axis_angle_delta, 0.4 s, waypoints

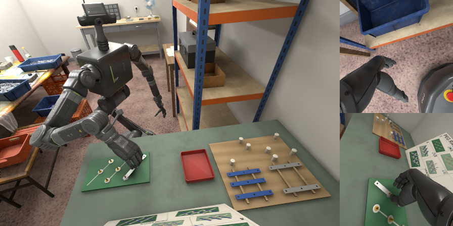R 448 -442 912, 0 0 -100, 100 -2 0, 25, tips 15 26 125, 21 67 125, 4 67 126, -13 68 121, -27 69 110. L 102 400 347, -26 -48 -84, -57 -62 53, 96, tips 15 12 123, 21 -106 124, 4 -106 125, -13 -107 122, -28 -104 102. Base. Camera 766 -710 1472, -33 69 -65, 92 39 -6

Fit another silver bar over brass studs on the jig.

right position: 6.3 -2.8 0.0; rotation: 0.01 0.01 -1.00 26.6; thumb: 0.0 0.0 0.0; index: 0.0 0.0 0.0; middle: 0.0 0.0 0.0; ring: 0.0 0.0 0.0; little: 0.0 0.0 0.0
left position: 0.0 0.0 0.0
base: 0.0 0.0 0.0
